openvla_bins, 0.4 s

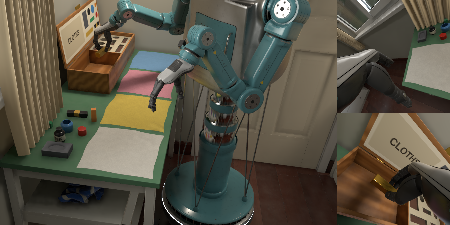R -302 -294 1643, -7 85 52, -94 -22 24, 16, tips 16 32 124, 22 63 125, 5 64 125. L -6 -36 1114, -7 85 52, 77 -28 57, 96, tips 15 12 123, 21 -106 124, 4 -106 125. Base. Camera 1493, 7 -85 -52

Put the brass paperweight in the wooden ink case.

138 103 174 129 115 121 3 128 128 128 128 128 128 128 128 128 128 128 128 128 128 128 255 128 128 128 128 128 128 128 128 128 128 128 128
